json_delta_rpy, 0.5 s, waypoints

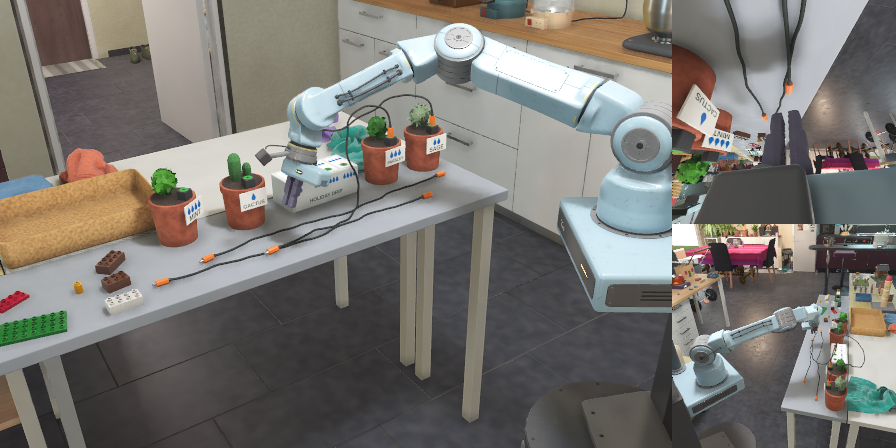R 757 -51 865, 28 25 -93, -80 59 -8, 5. Base. Camera 536 1239 1484, 8 -88 -46, -100 -7 -4

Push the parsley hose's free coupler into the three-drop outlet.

{"arm": {"position": {"x": 27.2, "y": 15.8, "z": -42.3}, "rotation": {"roll": 8.1, "pitch": -0.3, "yaw": -7.8}, "grip": 0.31}, "base": {"forward": 0.0, "left": -0.1, "turn_left": 0.0}}
